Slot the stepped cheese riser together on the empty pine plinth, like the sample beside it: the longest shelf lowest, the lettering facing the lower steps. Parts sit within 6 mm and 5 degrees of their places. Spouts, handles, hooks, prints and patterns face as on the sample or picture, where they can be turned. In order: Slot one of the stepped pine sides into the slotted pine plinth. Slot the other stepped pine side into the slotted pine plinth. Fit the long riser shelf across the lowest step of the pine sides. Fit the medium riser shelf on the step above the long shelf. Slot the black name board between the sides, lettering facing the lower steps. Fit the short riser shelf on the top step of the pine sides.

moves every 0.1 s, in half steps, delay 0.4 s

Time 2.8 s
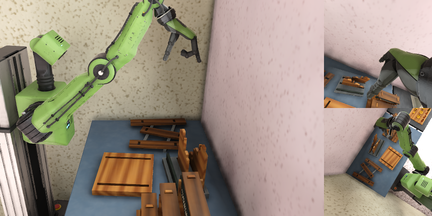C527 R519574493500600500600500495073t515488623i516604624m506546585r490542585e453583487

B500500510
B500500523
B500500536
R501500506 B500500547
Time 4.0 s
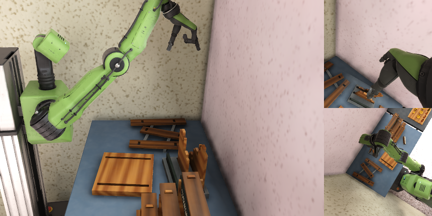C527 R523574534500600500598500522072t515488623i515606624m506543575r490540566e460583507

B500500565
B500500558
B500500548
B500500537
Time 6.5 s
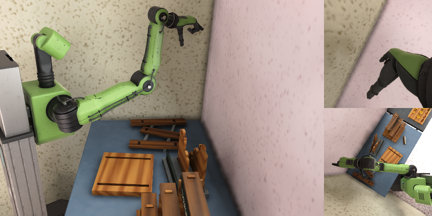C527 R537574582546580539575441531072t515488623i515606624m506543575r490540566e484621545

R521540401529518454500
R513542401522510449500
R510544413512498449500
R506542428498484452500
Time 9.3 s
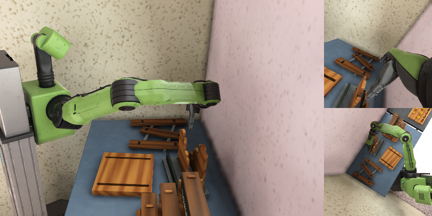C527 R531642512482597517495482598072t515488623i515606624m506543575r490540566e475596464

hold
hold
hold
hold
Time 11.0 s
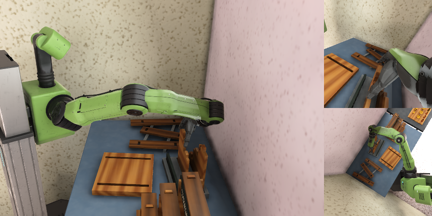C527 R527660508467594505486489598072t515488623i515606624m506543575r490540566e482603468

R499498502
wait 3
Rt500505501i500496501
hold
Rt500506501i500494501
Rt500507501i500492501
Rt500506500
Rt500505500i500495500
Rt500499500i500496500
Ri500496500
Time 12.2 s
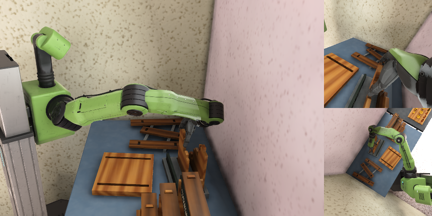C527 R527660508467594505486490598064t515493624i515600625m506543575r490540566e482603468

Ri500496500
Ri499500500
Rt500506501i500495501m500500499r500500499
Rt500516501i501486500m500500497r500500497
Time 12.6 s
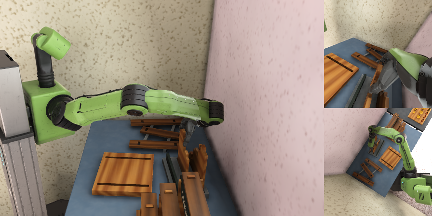C527 R527660508467594505486489598055t515498625i515592626m506543575r490540566e482603468

Rt501525500i502477498
Rt501526500i502476498m501500497r500500497
Rt500526499i501476498m501500497r500500497
Rm500500497
Rt501526499m500500497r500500497
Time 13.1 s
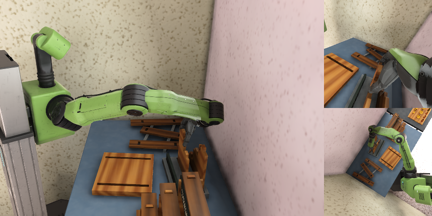C527 R527660508467594505486490598051t515499625i515588626m506543573r490540564e482603468

Rm500500497
Rm500500497r500501497
hold
R499494502m500500497r500501498
R499486502e500488500
R500478500e500478500
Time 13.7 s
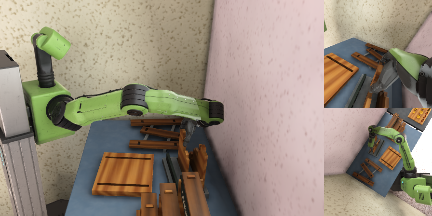C527 R527660508467594505486490599051t515500625i515587626m507543567r490540559e482603468

R500472500m500501499r500501499e500472500
R500466500e500468500
R500460500e500462500
R499454502e499456502
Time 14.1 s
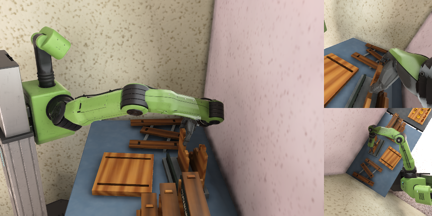C527 R527659508467594505486489598051t515500625i515587626m506543564r490542557e482602468

R499450502e499454502
R500448500e499454502
R500450500e499456502
R500456500e499458502
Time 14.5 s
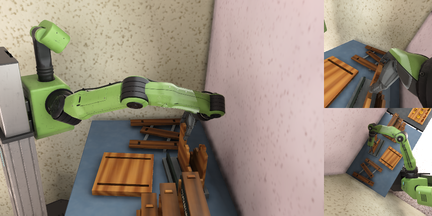C527 R527652508467594506486489598051t515500625i515587626m506544563r490543556e481595468

R499460502e500458500
R500460500e502458501
R500458500e502458501
R500456500e499456502
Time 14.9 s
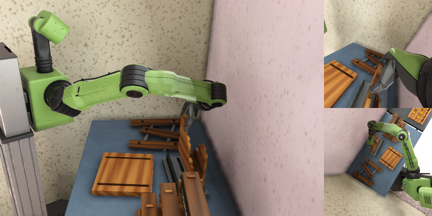C527 R527641508467594506486489598051t515500625i515587626m506544563r490543556e481585468

R499454502e499456502
R499456502e499458502
R499460502e502460501
R500460500e502458501
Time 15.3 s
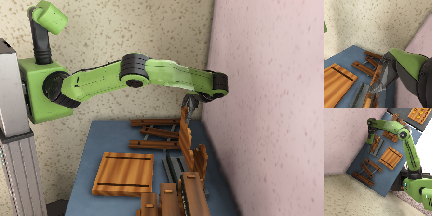C527 R527633508467594506486489598051t515500625i515587626m506544563r490543556e481576468

R500456500e502456501
R500452500e499456502
R500458500e500458500
R499458502e502458501
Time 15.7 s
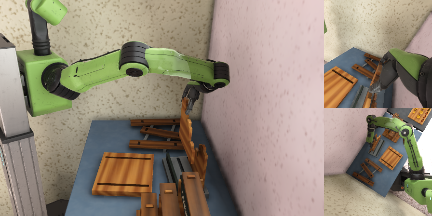C527 R527623508467594506486489598051t515500625i515587626m506544563r490543556e481567468

R499458502e502458501
R500458500e500458503
R500454500e499456502
R500456500e500456500
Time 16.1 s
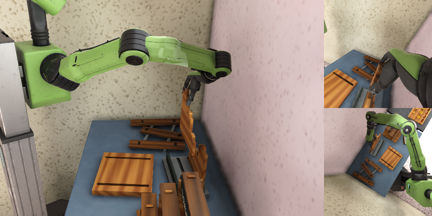C527 R527614508467594506486489598051t515500625i515587626m506544563r490543556e481558468

R499454502e499456502
R499460502e502460501
R499458502e500460503
R500458500e500460500
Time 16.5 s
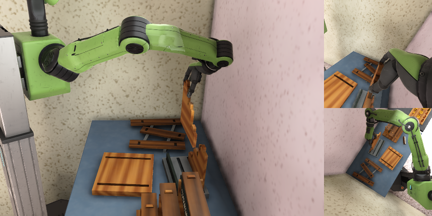C527 R527605508467594506486489598051t515500625i515587626m506544563r490543556e481549468

R500458500e502458501
R500458500e502458501
R499456502e502458501
R499460502e502460501
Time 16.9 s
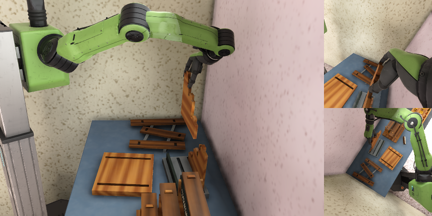C527 R527596508467594506486489598051t515500625i515587626m506544563r490543556e481540468

R500460500e502460501
R500456500e502458501
R500458500e500458500
R499458502e502458501
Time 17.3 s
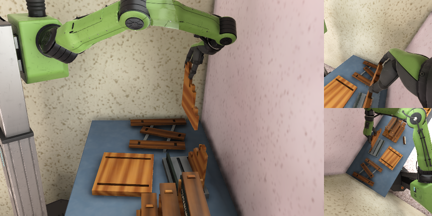C527 R527587508467594506486489598051t515500625i515587626m506544563r490543556e481531468

R499456502e499458502
R499458502e499458502
R500456500e502458501
R500458500e502458501
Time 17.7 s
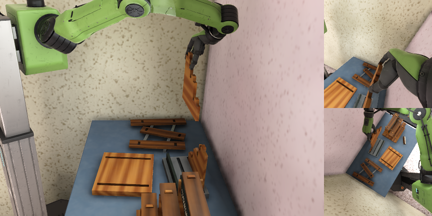C527 R527579508467594506486489598051t515500625i515587626m506544563r490543556e481523468

R500460500e502458501
R499464502e502460501
R499470502e502464501
R499478502e502472501
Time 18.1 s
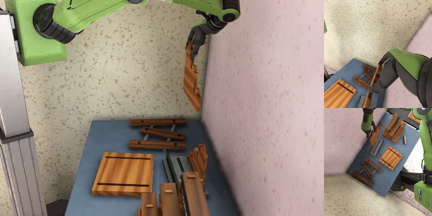C527 R527570508467594506486489598051t515500625i515587626m506544563r490543556e481514468

R500484500e502482501
R500490500
hold
hold
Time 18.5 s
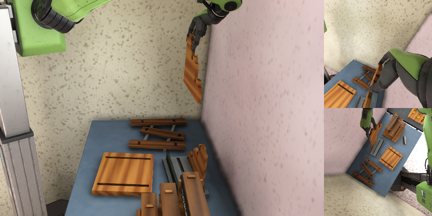C527 R527562508467594506486489598051t515500625i515587626m506544563r490543556e481505468

hold
R499496502
R499488502e499488502
R500472500e500474500
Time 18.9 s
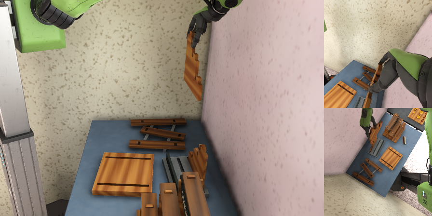C527 R527561508467594506486489598051t515500625i515587626m506544563r490543556e482503468

R500460500e500462500
R499458502e502458501
R499464502e502462501
R499480502
hold
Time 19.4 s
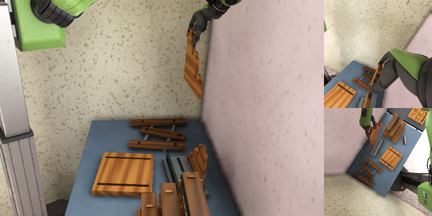C527 R527558508467594506486489598051t515500625i515587626m506544563r490543556e482501468

R500498500
hold
hold
hold
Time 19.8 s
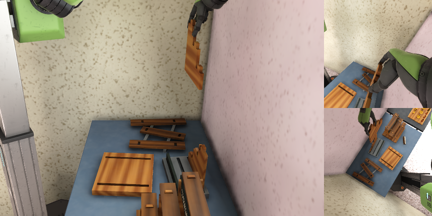C527 R527551508467594506486489598051t515500625i515587626m506544563r490543556e482493468

B494500494
B480500481
R496498495 B464501466
B456502457
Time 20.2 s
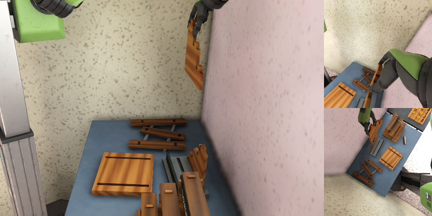C527 R527551508467594506486489598051t515500625i515587626m506544563r490543556e482494468

R483490483 B458502459
B470501472
R508500513 B487500489
R520506527
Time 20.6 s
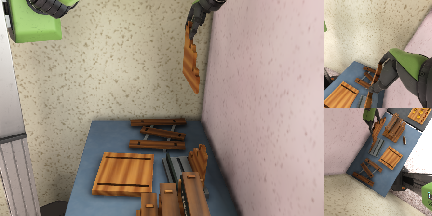C527 R522552498467594506491490599051t515500625i515587626m506544563r490543556e472494458

hold
hold
hold
R485492487
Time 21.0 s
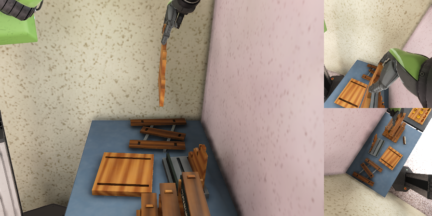C527 R503550473469594511500488599051t515500625i515587626m506544563r490543556e455494442

hold
hold
hold
hold
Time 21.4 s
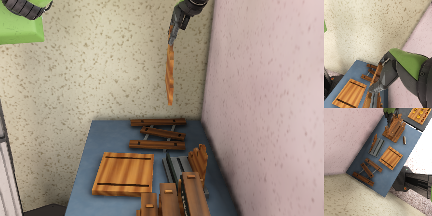C527 R507551477468594510499490599051t515500625i515587626m506544563r490543556e456494443

R497508498500504500500
R496522499502510501500
R500546503503516502500
R504568505504522505500
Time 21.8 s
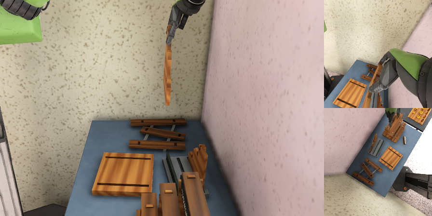C527 R507551477468594510500490599051t515500625i515587626m506544563r490543556e456494443

R505590506505530506500
R504602505505536506500
R498608503504538505500
R493610502503540502500
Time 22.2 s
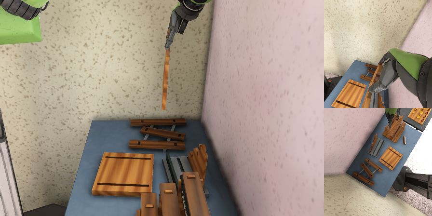C527 R506556477468594513506488599051t515500625i515587626m506544563r490543556e455496440

R493610502503542502500
R490610500503542502500
R487612498503544500500
R481610496501546498500
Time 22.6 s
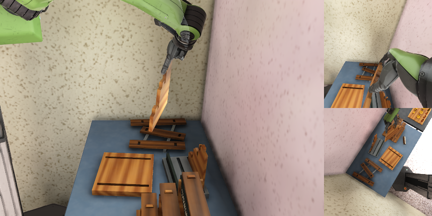C527 R507577478468591525531485594051t515500625i515587626m506544563r490543556e454507433

R473606493500548497500
R468600494500548497500
R465594494498548496500
R462586492495548496500
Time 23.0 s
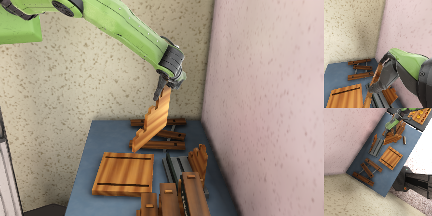C527 R505601479476590536559484579051t515500625i515587626m506544563r490543556e449520423

R464578488494548498500
R462572487491548498500
R462566487490548500500
R464560488490546500500
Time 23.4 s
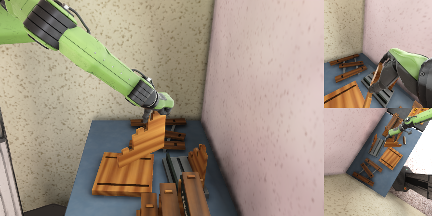C527 R498623477491590542582482554051t515500625i515587626m506544563r490543556e437537414

R467552491490540503500
R472544494489534505500
R478532496492524504500
R486520499495514504500
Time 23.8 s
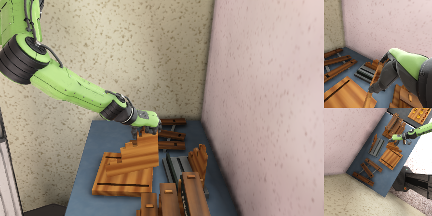C527 R491639475507592538596484522051t515500625i515587626m506544563r490543556e420557410

R493510500
hold
hold
R498498499
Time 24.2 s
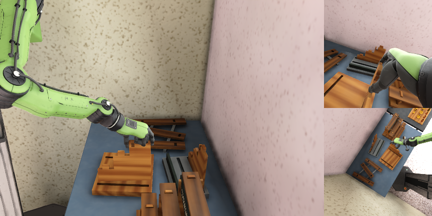C527 R485649473513595529599487499051t515500625i515587626m506544563r490543556e407573414

R498498499
hold
hold
R498498499
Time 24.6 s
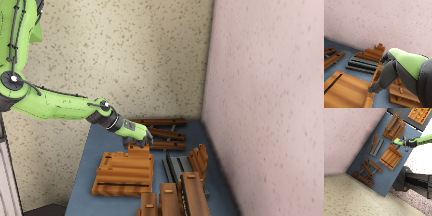C527 R484651473513595528599487497051t515500625i515587626m506544563r490543556e405575415

hold
hold
hold
R496506499502502501500
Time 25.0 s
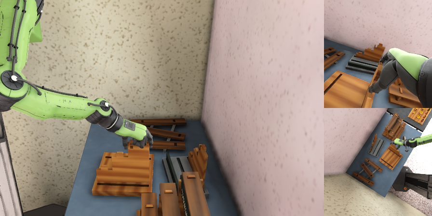C527 R484651473513595528599487497051t515500625i515587626m506544563r490543556e405575415

R496512499
R496514499
R497512500500498500500
R497510500
R500506500500500500500
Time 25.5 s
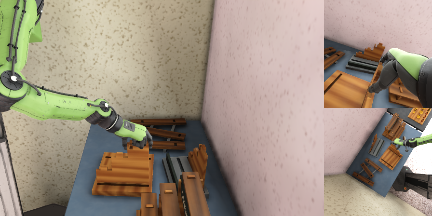C527 R484652472513595529599488496051t515500625i515587626m506544563r490543556e405575415

R499502502
hold
R500502500
R500504497
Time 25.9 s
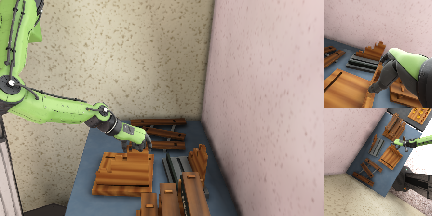C527 R484654472513595529599487496051t515500625i515587626m506544563r490543556e403578417

R498504499
R499504502
hold
hold
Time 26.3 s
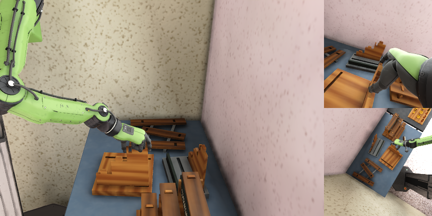C527 R483654472513595529599487496051t515500625i515587626m506544563r490543556e402578417

hold
hold
R502502501
hold
R502504501
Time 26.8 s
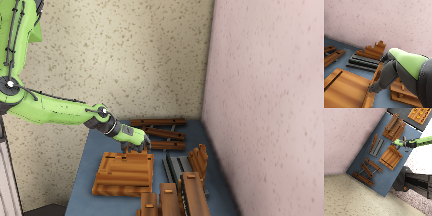C527 R483655472513595529599488496051t515500625i515587626m506544563r490543556e402579417

R502506501e500508500
R502508501e500510500
R500510500e499512502
R501512498e498514503
R503514500e498516503
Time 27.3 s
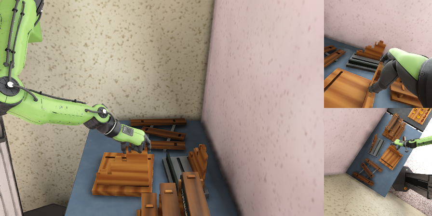C527 R483655472513595529599487496051t515501625i515588626m506544563r490543556e401579417

R502514501e498518503
R502514501e496518505
R501514498e498516503
R501516498e496518505
